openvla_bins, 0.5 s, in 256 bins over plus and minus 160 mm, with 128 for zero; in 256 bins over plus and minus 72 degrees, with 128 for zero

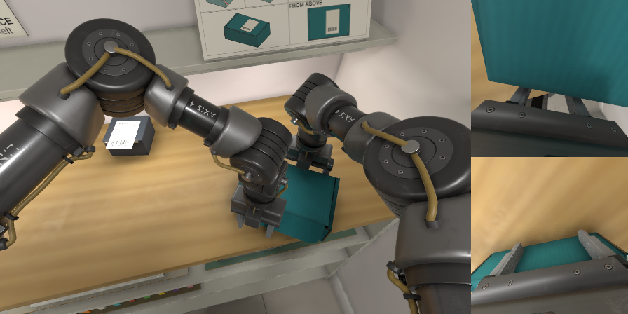R 183 45 694, 3 61 79, 93 27 -24, 110. L 47 173 602, -2 70 72, 93 27 -24, 60. Base. Camera 1471, -2 -62 -79

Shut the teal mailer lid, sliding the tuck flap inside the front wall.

128 128 128 128 128 128 254 132 93 104 128 128 128 140 128 128 128
